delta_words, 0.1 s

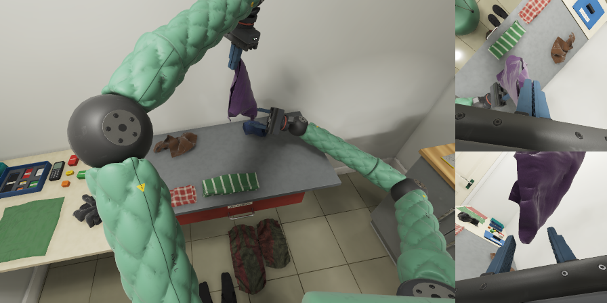R 60 648 747, -94 -34 -1, 26 -75 61, 53. L -11 376 689, -27 96 -1, -64 -17 75, 2. Base. Camera 1645, -6 75 65, 100 7 0

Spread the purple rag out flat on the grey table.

R left 2 up 2 tipaway 0 L right 0 tipaway 0 close 2 B500500500
